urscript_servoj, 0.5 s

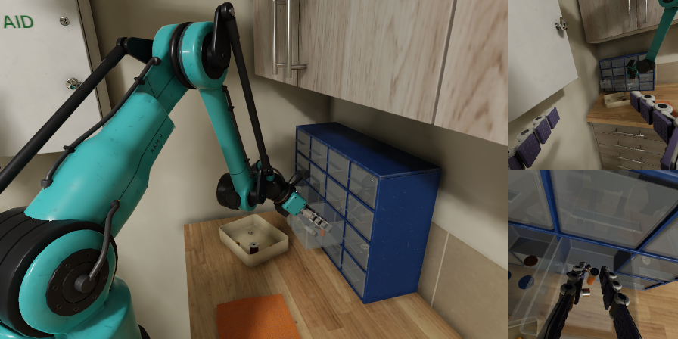R joints 40 56 156 -40 61 -120, 435 -705 144, 0 -74 -67, -100 0 1, 26. L joints 21 35 161 86 90 91, 506 85 380, 35 -93 -7, -93 -36 2, 116. Torso joints 353. Camera -278 -336 625, 91 -21 -37, -24 -97 -3
servoj([0.6978, 0.9781, 2.7280, -0.7034, 1.0730, -2.0872]) # right
rq_move(199) # right
servoj([0.3645, 0.6125, 2.8097, 1.5015, 1.5733, 1.5853]) # left
rq_move(0) # left
set_torso([0.353])

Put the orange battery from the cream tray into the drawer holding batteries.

servoj([0.6870, 0.9290, 2.7025, -0.7073, 1.0803, -2.0780]) # right
